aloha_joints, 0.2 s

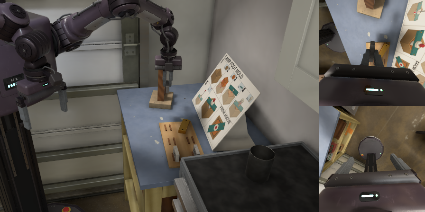R joints 156 22 -116 132 -48 46 -157, 304 -45 306, 0 0 -100, 0 -100 0, 110. L joints 123 4 106 110 61 25 -77, 319 537 195, 0 0 -100, 78 62 0, 13. Torso joints 770. Base. Camera 989 -444 774, -51 70 -51, 80 60 3
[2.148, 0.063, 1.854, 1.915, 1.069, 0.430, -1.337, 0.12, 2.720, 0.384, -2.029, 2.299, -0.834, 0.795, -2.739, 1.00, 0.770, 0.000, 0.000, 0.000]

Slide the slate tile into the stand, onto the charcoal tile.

[2.210, 0.109, 1.743, 1.882, 1.125, 0.522, -1.421, 0.00, 2.721, 0.386, -2.030, 2.299, -0.835, 0.796, -2.741, 1.00, 0.770, 0.000, 0.000, 0.000]
